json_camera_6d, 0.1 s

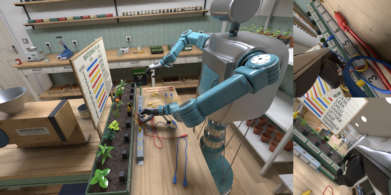R 29 -166 1140, -30 81 51, -95 -23 -19, 12, tips 17 28 106, 18 66 108, 6 44 74. L -49 142 858, -77 54 -35, 60 40 -69, 0, tips 18 -36 107, 19 -56 108, 6 -44 74. Base. Camera 652, -7 -84 -54
{"right": {"position": [0.029, -0.166, 1.140], "rotation": [0.036, 0.540, -0.841, -0.954, -0.233, -0.190], "gripper": 0.012, "thumb": [0.017, 0.028, 0.106], "index": [0.018, 0.066, 0.108], "middle": [0.006, 0.044, 0.074]}, "left": {"position": [-0.049, 0.142, 0.858], "rotation": [0.232, 0.744, 0.626, 0.600, 0.397, -0.694], "gripper": 0.000, "thumb": [0.018, -0.036, 0.107], "index": [0.019, -0.056, 0.108], "middle": [0.006, -0.044, 0.074]}, "base": [0.000, 0.000, 0.000]}

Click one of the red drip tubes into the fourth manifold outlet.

{"right": {"position": [0.029, -0.166, 1.140], "rotation": [0.036, 0.540, -0.841, -0.954, -0.233, -0.190], "gripper": 0.012, "thumb": [0.017, 0.027, 0.107], "index": [0.018, 0.066, 0.108], "middle": [0.006, 0.044, 0.074]}, "left": {"position": [-0.049, 0.142, 0.858], "rotation": [0.232, 0.744, 0.626, 0.600, 0.397, -0.694], "gripper": 0.000, "thumb": [0.018, -0.035, 0.106], "index": [0.019, -0.054, 0.107], "middle": [0.006, -0.044, 0.074]}, "base": [0.000, 0.000, 0.000]}
